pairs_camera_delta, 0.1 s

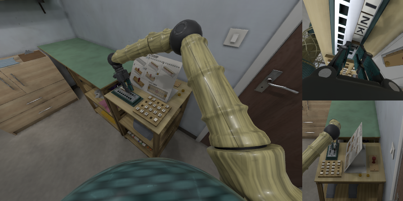R -170 -86 786, 34 82 47, 61 -57 55, 21. Head -5 46. Camera 563, 0 -70 -71

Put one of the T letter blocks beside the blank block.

position x=+0 y=+3 z=+3 rotation rx=+0.0 ry=+0.0 rz=+0.0 grip=-10
